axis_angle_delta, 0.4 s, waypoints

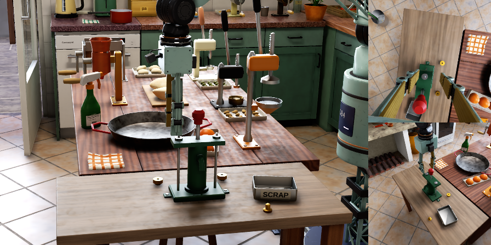R 891 417 990, 1 0 -100, 1 -100 0, 74. Camera 1190 2127 1562, -18 -93 -31, -98 18 1

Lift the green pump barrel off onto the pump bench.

position: -6.6 1.6 -0.5; rotation: -0.19 0.92 0.35 0.5
